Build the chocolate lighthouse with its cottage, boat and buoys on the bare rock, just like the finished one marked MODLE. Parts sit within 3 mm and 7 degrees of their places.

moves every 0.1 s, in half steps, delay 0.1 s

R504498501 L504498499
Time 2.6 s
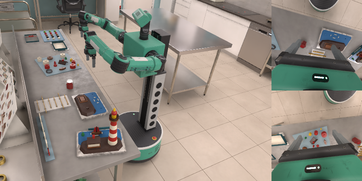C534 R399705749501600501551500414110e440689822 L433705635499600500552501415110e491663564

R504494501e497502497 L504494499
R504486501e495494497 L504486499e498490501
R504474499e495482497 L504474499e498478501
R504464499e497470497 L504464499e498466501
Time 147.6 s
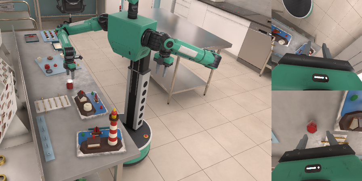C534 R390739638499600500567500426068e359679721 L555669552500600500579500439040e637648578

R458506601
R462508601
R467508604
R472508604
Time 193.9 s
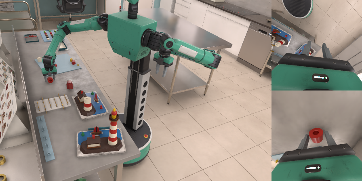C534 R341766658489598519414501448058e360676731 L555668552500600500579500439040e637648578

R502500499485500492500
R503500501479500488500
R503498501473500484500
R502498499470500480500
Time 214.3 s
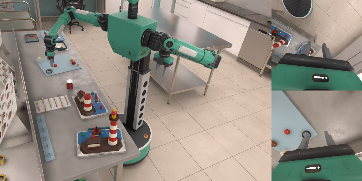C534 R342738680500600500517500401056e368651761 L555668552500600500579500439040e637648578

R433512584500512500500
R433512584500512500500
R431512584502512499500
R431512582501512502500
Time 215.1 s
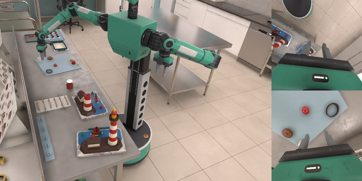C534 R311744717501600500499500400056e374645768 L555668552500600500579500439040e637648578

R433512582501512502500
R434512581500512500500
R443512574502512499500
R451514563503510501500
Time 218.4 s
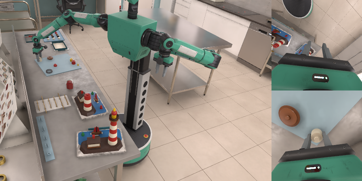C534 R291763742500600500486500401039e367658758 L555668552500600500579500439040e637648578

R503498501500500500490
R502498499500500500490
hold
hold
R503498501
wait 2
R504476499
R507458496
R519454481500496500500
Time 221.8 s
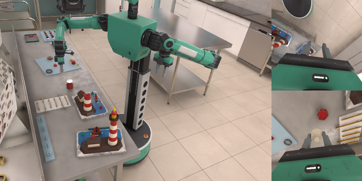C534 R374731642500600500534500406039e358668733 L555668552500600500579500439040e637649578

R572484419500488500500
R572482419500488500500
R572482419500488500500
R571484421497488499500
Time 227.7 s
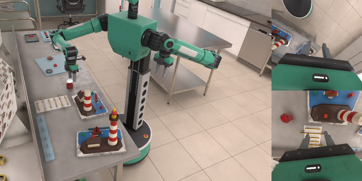C534 R403721598500600500567500425052e361675677 L555669552499600500579500439040e637648578

R429518583
R432518586
R438518591
R445518594
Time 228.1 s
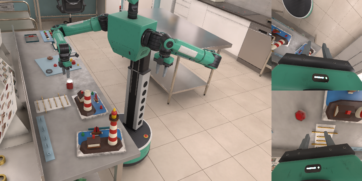C534 R387725616500600500567500425052e356673700 L555669552499600500579500439040e637648578

R449520599
R453518600
R460518600
R463520603
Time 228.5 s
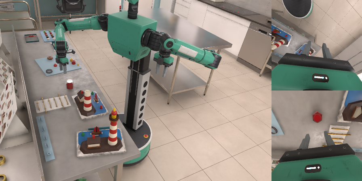C534 R377729638500600500567500425052e357669725 L555668552500600500579500439040e637648578

R463520603
R465518603
R467518604
R472518606
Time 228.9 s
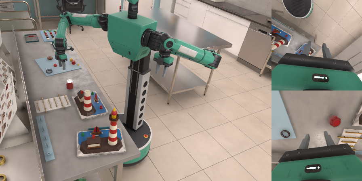C534 R369733660500600500567500425052e362660748 L555668552500600500579500439040e637648578

R481518606
R488518608
R491518611
R496518609
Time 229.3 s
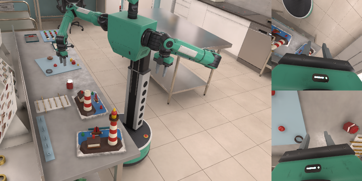C534 R365737684500600500567500425052e372646766 L555668552500600500579500439040e637648578

R503518609e551436552
R505518610e553442545
R507518609e554446541
R512518610e548444530
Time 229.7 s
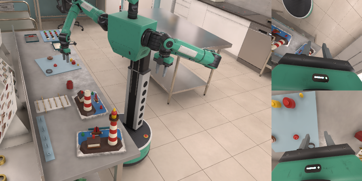C534 R365742708500600500567500425052e383632777 L555669552500600500579500439040e637648578

R513516607e544444523
R517516606e542450518
R520516599e539458516
R521514582
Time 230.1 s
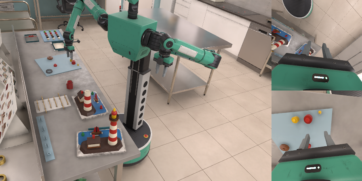C534 R368746731500600500567500425052e393621783 L555669552500600500579500439040e637648577

R517514564
R510520537
R503524514
R501516502
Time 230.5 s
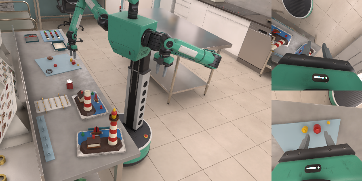C534 R372750742500600500567500425052e397616784 L555668552500600500579500439040e636648577

hold
hold
hold
hold
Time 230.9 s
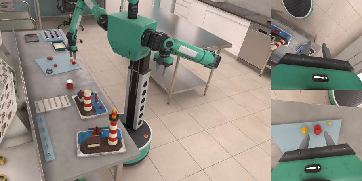C534 R371751742500600500567500425052e396617784 L555668552500600500579500439040e636649577

R500500500
R502500499
hold
hold
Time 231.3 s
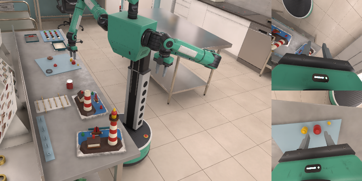C534 R371751742500600500567500425052e396618784 L555668552500600500579500439040e636649577

hold
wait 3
R504518499
R508536497
R506544498
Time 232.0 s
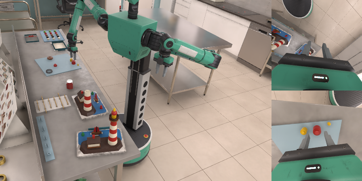C534 R372754742500600500567500425052e395619783 L555668552500600500579500439040e636648577

R500542500
R500534500
R503524501
R503512501
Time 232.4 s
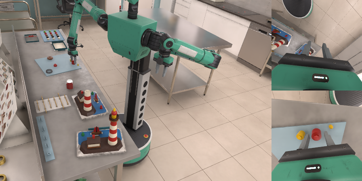C534 R372762742500600500567500425052e389625781 L555668552500600500579500439040e636649577

hold
hold
R501498502498500501460
R501498502498500501460
R503498501500500500460
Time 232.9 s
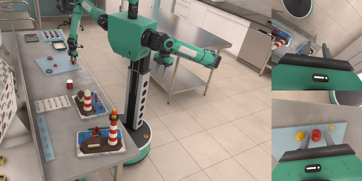C534 R372763742500600500567500425048e388626780 L555668552500600500579500439040e636649577

R502498499500500500490
R500500500500500500490
R501500502501500502490
hold
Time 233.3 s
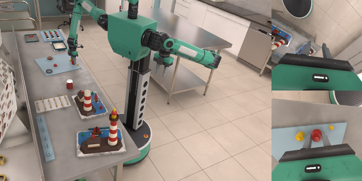C534 R372763742500600500567500425035e388626780 L555668552500600500579500439040e636649577

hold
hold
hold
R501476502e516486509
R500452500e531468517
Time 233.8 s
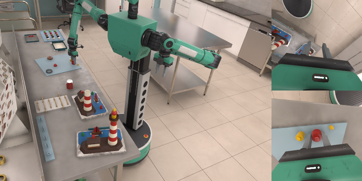C534 R372763742499600500567500425035e388626780 L555668552500600500579500439040e636649577

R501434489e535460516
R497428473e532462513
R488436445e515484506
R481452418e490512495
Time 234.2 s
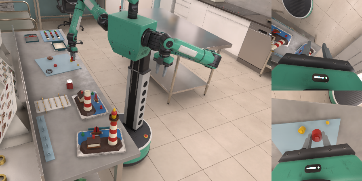C534 R372751739499600500566500425035e395619784 L555668552500600500579500439040e637648577

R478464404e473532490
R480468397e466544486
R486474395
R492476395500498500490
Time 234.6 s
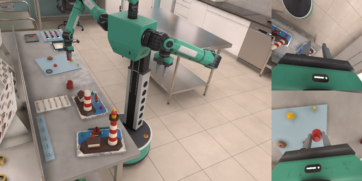C534 R367742719500600500566500425035e391624782 L555668552500600500579500439040e637648577

R496478394500498500490
R498480393498500501490
R500480394
R504478391
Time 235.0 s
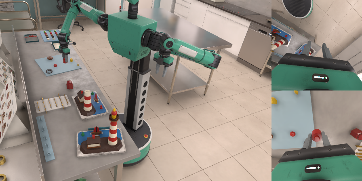C534 R365737695500600500567500426034e379637774 L555668552500600500579500439040e636649577

R510478393
R517480395
R522478396
R526478396e456556407
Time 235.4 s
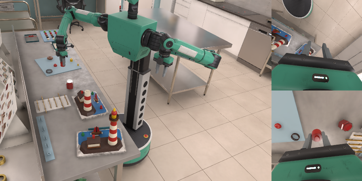C534 R367733671500600500567500426034e368652760 L555668552500600500579500439040e637649577

R533478398
R538478399
R540480400
R540478400
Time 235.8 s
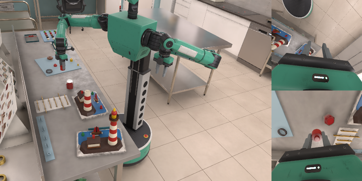C534 R373729648500600500567500426034e359664739 L555668552500600500579500439040e637648578

R543478401
R546478404
R551478407
R556478409
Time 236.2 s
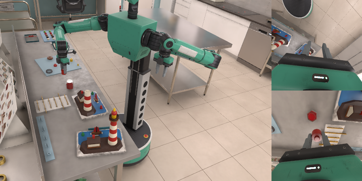C534 R382724626500600500567500426034e356672714 L555669552500600500579500439040e637648578

R562478414
R567478418
R573480421
R575480422
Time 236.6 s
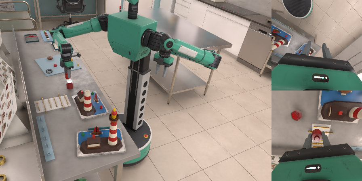C534 R396720606500600500567500426034e358676689 L555669552500600500579500439040e637648578

R574480426
R577480428
R579480427
R580480429
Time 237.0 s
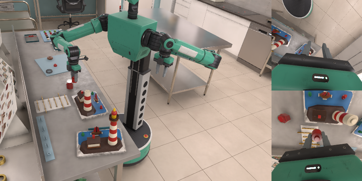C534 R412716588499600500567501426034e366676666 L555669552500600500579500439040e637648578

R579482433e544466411
R578486442e543460420
R563490456e542480437
R549498471
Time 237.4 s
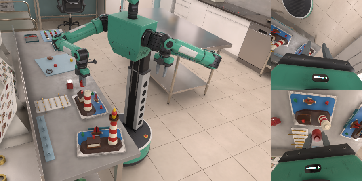C534 R429713572499600500567501426034e376671646 L555669552500600500579500439040e637649578

R525508485
R509516497
R501514502
hold
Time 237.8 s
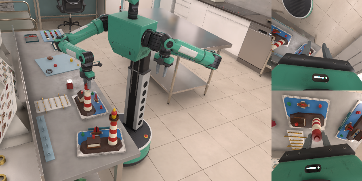C534 R436715568499600500567500426034e381671641 L555669552500600500579500439040e637649578

hold
hold
hold
hold
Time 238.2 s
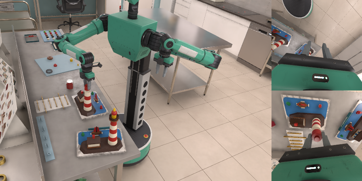C534 R436716568499600500567500426034e381672641 L555669552500600500579500439040e637649578

R497496505
hold
hold
hold
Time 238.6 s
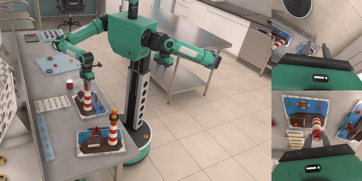C534 R436715568499600500567500426034e381672641 L555669552500600500579500439040e637649578

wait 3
R499506504
R499514504501500497500
R499518504
R499516504
